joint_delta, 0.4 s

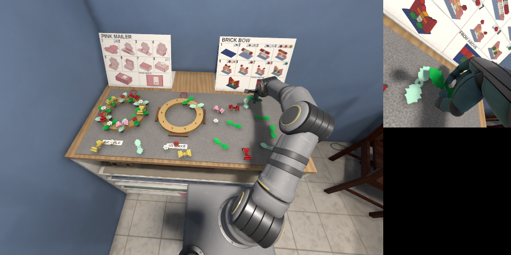R joints 32 50 27 73 -41 28 28, 647 -153 905, 0 0 -100, 95 -30 0, 6, tips 14 26 90, 15 52 91, 6 37 56. Torso joints 540. Base. Camera 12 162 1502, 58 3 -81, 6 -100 0

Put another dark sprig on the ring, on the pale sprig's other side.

R309351388709407459795497t500502499i500498499m500500500 B500500500
